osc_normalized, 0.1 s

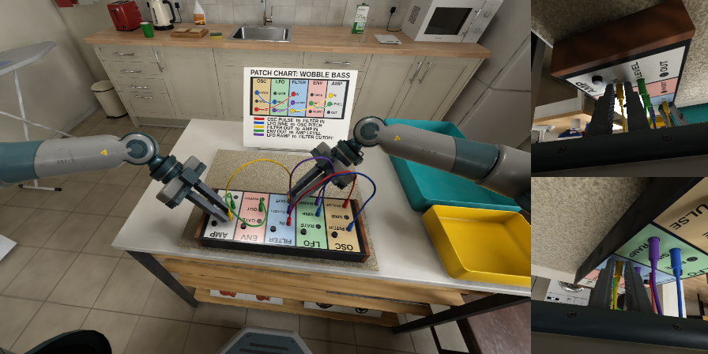R 508 -37 78, -29 65 -71, -91 -41 1, 17. L 433 146 78, -15 -69 -71, 98 -21 0, 17. Base. Head 6 47. Camera 134 8 564, 67 7 -74, 10 -100 0

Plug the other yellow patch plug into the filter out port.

[0.007, -0.012, 0.019, 0.000, 0.000, 0.000, 0.60, 0.005, 0.014, 0.012, 0.000, 0.000, 0.000, 0.60, 0.000, 0.000, 0.000, 0.000, 0.000]
